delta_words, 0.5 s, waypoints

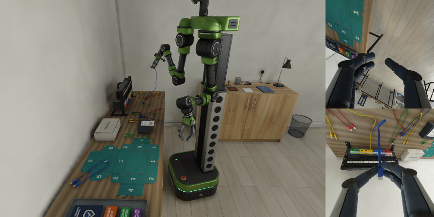R -107 481 1870, -52 84 -18, 22 -7 -97, 6, tips 0 -12 145, 12 11 146, -12 13 147. L 141 715 945, -24 88 -41, 93 33 16, 22, tips 0 20 146, 12 -19 147, -12 -19 147. Base. Camera 1706, 0 46 89, 100 1 0

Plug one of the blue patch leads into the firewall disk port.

R right 40 up 63 away 54 tipaway 11 ccw 14 tipleft 7 close 6t500514494i500491496m500488495 L right 0 close 1t500500500i500500500m500500500 B500500500
